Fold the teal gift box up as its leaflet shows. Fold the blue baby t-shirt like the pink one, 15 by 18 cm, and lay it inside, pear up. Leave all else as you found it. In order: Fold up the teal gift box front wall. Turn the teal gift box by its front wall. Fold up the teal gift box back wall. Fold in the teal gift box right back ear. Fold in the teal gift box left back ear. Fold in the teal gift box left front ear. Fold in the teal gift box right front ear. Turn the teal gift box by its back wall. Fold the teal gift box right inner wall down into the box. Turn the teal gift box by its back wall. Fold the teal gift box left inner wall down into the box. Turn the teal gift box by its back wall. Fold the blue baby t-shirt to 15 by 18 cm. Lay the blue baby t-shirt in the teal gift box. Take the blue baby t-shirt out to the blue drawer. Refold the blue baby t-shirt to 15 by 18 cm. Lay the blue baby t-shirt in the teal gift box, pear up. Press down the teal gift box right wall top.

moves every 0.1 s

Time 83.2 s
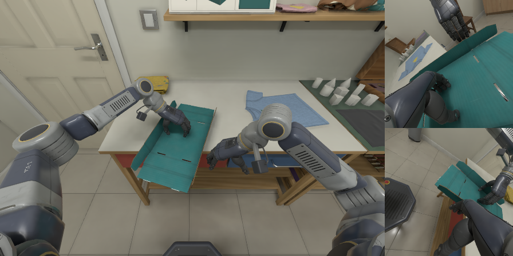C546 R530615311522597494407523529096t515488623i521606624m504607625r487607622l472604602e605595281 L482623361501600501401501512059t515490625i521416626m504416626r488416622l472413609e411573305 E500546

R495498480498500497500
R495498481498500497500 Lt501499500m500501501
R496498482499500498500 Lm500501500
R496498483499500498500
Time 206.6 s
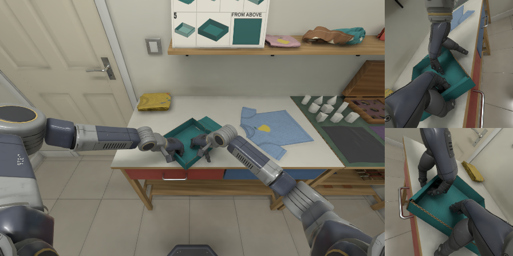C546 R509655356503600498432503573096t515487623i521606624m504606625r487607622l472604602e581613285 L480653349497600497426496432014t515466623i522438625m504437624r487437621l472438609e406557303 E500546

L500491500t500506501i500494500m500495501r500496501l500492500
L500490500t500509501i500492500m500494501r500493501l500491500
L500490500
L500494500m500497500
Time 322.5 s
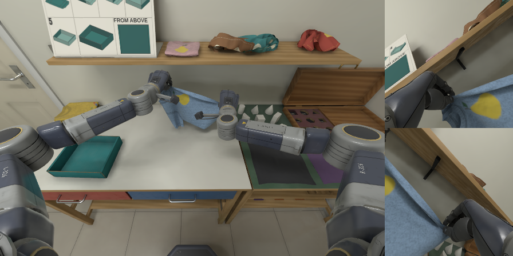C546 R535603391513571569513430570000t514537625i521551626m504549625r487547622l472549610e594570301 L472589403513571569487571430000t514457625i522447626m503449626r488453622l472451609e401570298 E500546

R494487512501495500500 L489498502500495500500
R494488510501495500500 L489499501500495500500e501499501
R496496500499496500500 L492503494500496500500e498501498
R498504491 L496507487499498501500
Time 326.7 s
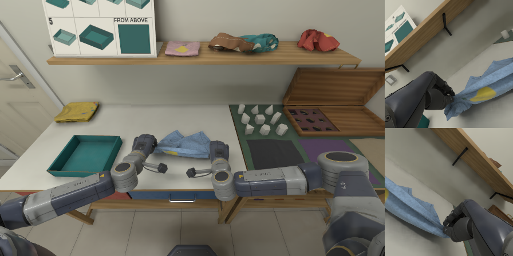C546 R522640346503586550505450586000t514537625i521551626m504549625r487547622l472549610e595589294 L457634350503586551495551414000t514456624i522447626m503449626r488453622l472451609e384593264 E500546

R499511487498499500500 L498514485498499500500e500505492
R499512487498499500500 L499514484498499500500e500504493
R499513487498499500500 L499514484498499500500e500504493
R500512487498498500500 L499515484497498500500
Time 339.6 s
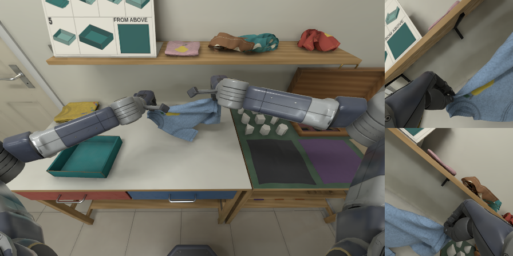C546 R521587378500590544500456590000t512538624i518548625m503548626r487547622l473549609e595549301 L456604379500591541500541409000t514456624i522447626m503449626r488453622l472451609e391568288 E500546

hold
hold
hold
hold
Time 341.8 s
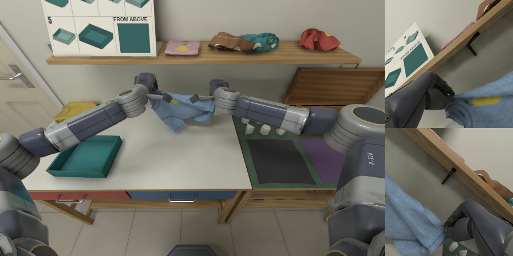C546 R523599395500586552499448586000t512538624i518548624m503548626r487547622l473549609e591560304 L458589395500577564500564423000t514456624i522447626m503449626r488453622l472451609e396571292 E500546

R501510510 L501499509505500500500e505506503
R501511500500500500500 L501505498
R499513488499500500500 L500511487499500500500
R499513483498500500500 L499513482498500500500
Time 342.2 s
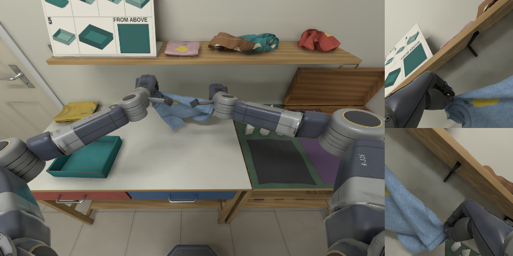C546 R523605395499586552500448586000t512538624i518548624m503548626r487547622l473549609e590563304 L458591395500574567500567426000t514456624i522447626m503449626r488453622l472451609e396575291 E500546

R500513483497500500500 L500513481498500500500
R500514483497500500500 L500514482497500500500e496505494
R499514484497500500500 L500514483497500500500e495502494
R499514484497500500500 L499514483497500500500e496506493
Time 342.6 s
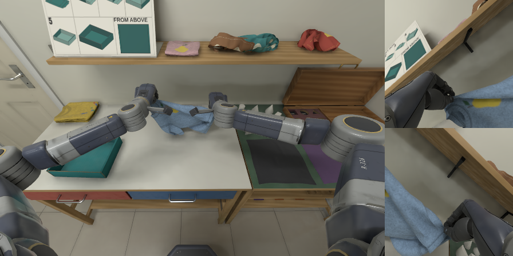C546 R522611388499588548500452588000t512538624i518548625m503548626r487547622l473549609e592566303 L458598387500577564500564423000t514456624i522447626m503449626r488453622l472451609e393578288 E500546

R499514483497500500500 L500514482497500500500e496507493
R500513483497501500500 L500513482497500500500
R500513484497500500500e502505498 L500513482497500500500
R500513485e502503498 L499514483
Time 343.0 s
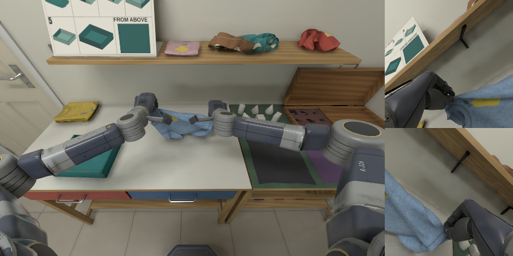C546 R522618381500590544500456590000t512538624i518548625m503548626r487547622l473549609e593569302 L458604380500580560500560420000t514456624i522447626m503449626r488453622l472451609e391581285 E500546

R500512485498499500500 L499515483498500500500
R499510485497499500500 L500516482497500500500
R500510486 L500516482497500500500
R500511486498499500500 L499515482498500501500
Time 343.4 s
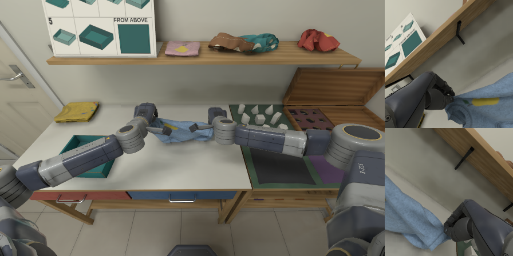C546 R522623375499591541499459591000t512538624i518548625m503548626r487547622l473549609e595571301 L458612372500582558501558418000t514456624i522447626m503449626r488453622l472451609e390586280 E500546

R500511486497499500500 L499515483498500501500e496506491
R499510485497499499500 L500515483497500500500e497505492
R500510485498499499500 L500515482e497507491
R500511486498499500500 L499515482498500500500
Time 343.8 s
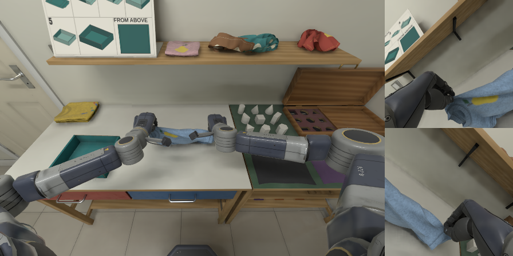C546 R521628369499593538497462593000t512538624i518548625m503548626r487547622l473549609e596573299 L457618365500584555500555416000t514456624i522447626m503449626r488453622l472451609e388589276 E500546

R500511486498499500500e501504498 L499515482497500500500
R499510486498499500500e500502499 L499515483497500500500
R499510486497499500500 L500516483498500500500
R500511486497499500500 L499516483498500500500
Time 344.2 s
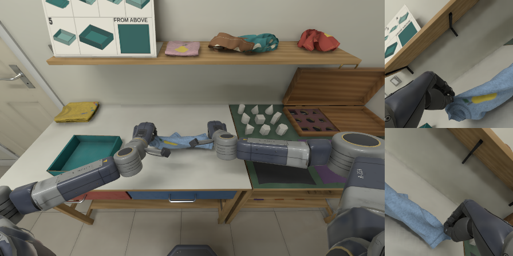C546 R521633363499594534496466594000t512538624i518548625m503548626r487547622l473549609e597575298 L457626358500585552500552415000t514456624i522447626m503449626r488453622l472451609e387592270 E500546

R500510486498499500500 L500515482497500500500
R499507488498499500500 L500514483
R499504490 L499515484498500500500
R498503490498499500500 L499516484e498504490
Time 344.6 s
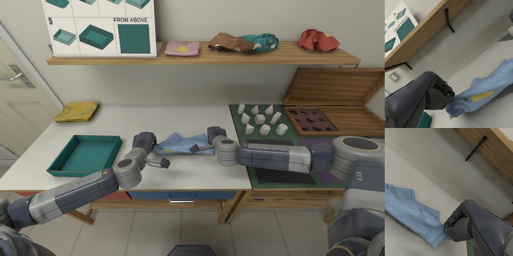C546 R521637358498595531494469595000t512538624i518548625m503548626r487547622l473549609e597577297 L456633350500587549500549413000t514456624i522447626m503449626r488453622l472451609e386596265 E500546

R498502490 L500515484498500500500
R499502491499499500500 L500515484498500500500
R499503491498499500500e499498501 L499515484
R498502490498499500500 L499515484498500500500
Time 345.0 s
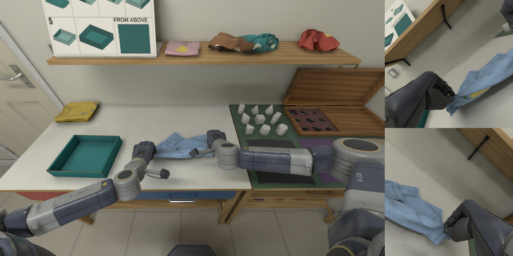C546 R520638354498596529493471595000t512538624i518548625m503548626r487547622l473549609e598578297 L456640344500588547500547412000t514455624i522447626m503449626r488453622l472451609e386598260 E500546

R498502490499499500500 L500515484
R499503491499499499500 L500515484498500500500
R499503491498499499500 L499515484498500500500
R498502490498499500500 L499515484
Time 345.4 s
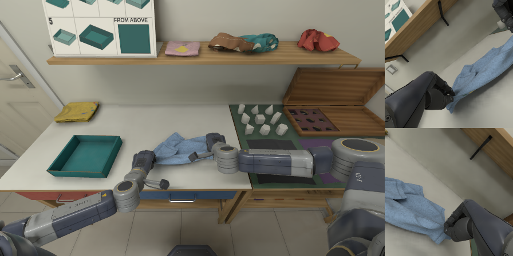C546 R519639351498596527491473596000t512538624i518548625m503548626r487547622l473549609e598578297 L456646337500590545500545410000t514455624i522447626m503449626r488453622l472451609e386600255 E500546

R498502490498499500500 L499516484498500500500
R499503490498499500500 L499516484498500500500
R499503491 L500514485498500500500
R499501494499499500500 L500508490
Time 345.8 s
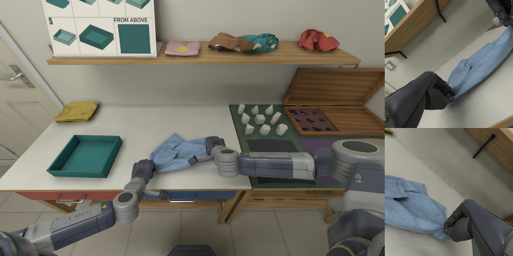C546 R518641347498597524490476596000t512538624i518548625m503548626r487547622l473549609e598579296 L456653330500591542500542409000t514455624i522447626m503449626r488453622l472451609e386602250 E500546

hold
hold
hold
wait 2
R501500500
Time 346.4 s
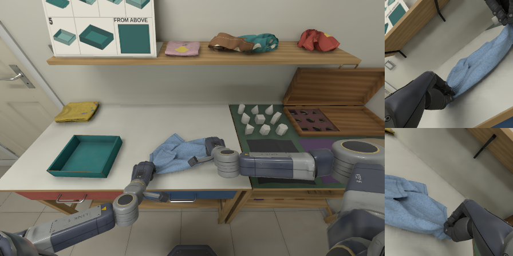C546 R518641346497597524489476597000t512538624i518548625m503548626r487547622l473549609e598579296 L455654330500591542500542409000t514455624i522446626m503449626r488453622l472451609e386602250 E500546

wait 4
R500499499
L500500498
L501500496e499499502
Re499497502 L502500493e500499501
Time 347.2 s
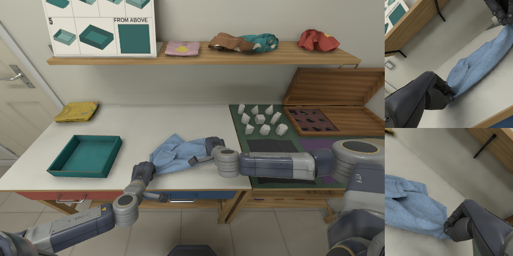C546 R518641347497597523489476597000t512538624i518548625m503548626r487547622l473549609e598579296 L455654329500591542500542409000t514455624i522446626m503449626r488453622l472451609e386601250 E500546

L502500492
L502499492
L503499492
L502500493
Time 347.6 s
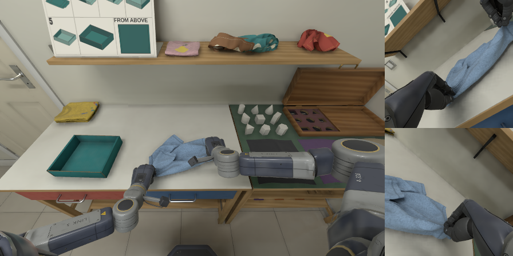C546 R518641347497597524489476597000t512538624i518548625m503548626r487547622l473549609e598578296 L456654326500591542500542409000t514455624i522446626m503449626r488453622l472451609e386602249 E500546

L501500495
hold
hold
hold
Lt507463478i497523489m502512493r500499500l500499500
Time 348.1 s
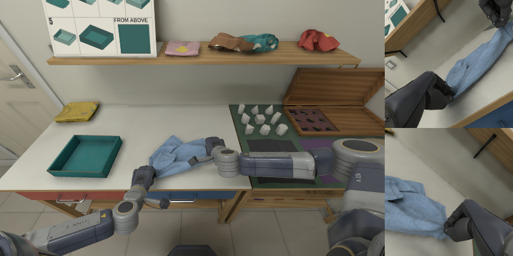C546 R518641347497597523489476597000t512538624i518548625m503548626r487547622l473549609e598578296 L457654325500591542500542409000t514455624i522446626m503449626r488453622l472451609e386602249 E500546

Lt504480489i498512494m502504496r499493500l499495500
Lt502503498i499495499m501493498r500487500l499489500
Lt502514500i500489500m501491499r499484502l500487500
Lt502516501i499491499m501489499r500491500l500492500
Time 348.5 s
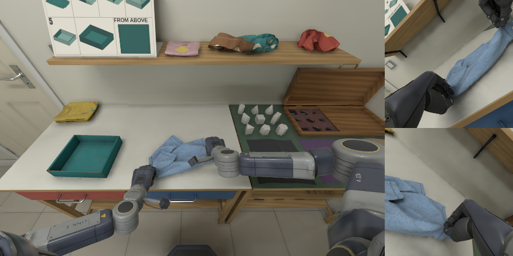C546 R518641347497597524489476597000t512538624i518548625m503548626r487547622l473549609e598578296 L457654325500591542500542409007t515462623i521439626m503442625r487439623l472439609e386602249 E500546

Lr500496499l501494500
Lt500504501i500499500m501497501
Li500501501
L500495500t500500501i500500501m500500501r500498500l500498500
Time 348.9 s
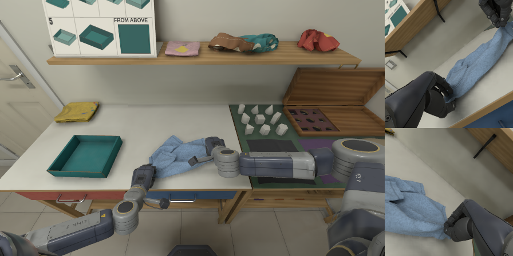C546 R518641347497597524489476597000t512538624i518548625m503548626r487547622l473549609e598578296 L457654325500591542500542409018t515470624i521437626m504437626r487437621l473435609e386602249 E500546

L499485501498500500500
L499478504496501501500t500502500i500498500m500498500r500498500l500498500
L499478510496502501500
L500480516495503500500t500502499i500498499m500498499r500498500l500497500
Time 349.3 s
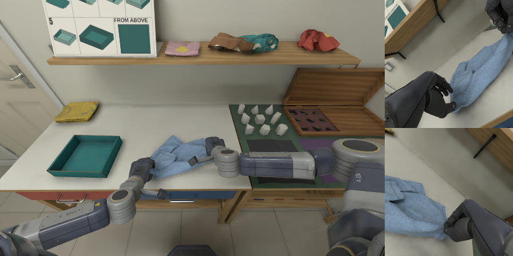C546 R518641347497597524489476597000t512538624i518548625m503548626r487547622l473549609e598578297 L456646328500593537498537407022t515472625i521435626m504435626r487435621l473433609e384598252 E500546

L501482522495503500500l500498500
L502484526495504500500t500502500i500498500m500498500r500498500l500498500e498480530
L504488529494504500500e500477535
L506491531494503500500i500498500m500498500r500498500l500499500
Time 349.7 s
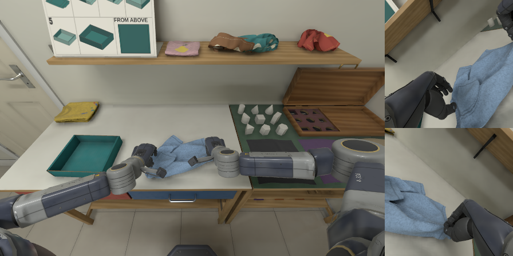C546 R518641346497597524489476597000t512538624i518548625m503548626r487547622l473549609e598578296 L457640340502596528493528404025t515474624i521433626m504433625r487433621l473431609e383589265 E500546

L509495532495503500500t500501500i500499500m500499500
L510498533495503501500m500499500l500499500
L511501533494503501500e515484535
L512502533494503501500t500501500i500499500e517484534
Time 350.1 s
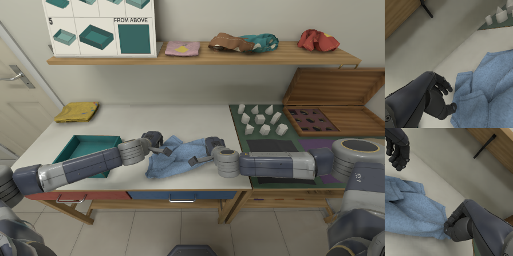C546 R518641346497597524489476597000t512538624i518548625m503548626r487547622l473549609e598578296 L462640355502598519488519403027t515474624i521432626m504432625r487431621l473430609e388583280 E500546

L512501533495502501500e518486531
L512502532495502500500m500499500l500499500e520487529
L512502532495503500500
L512504530496503501500
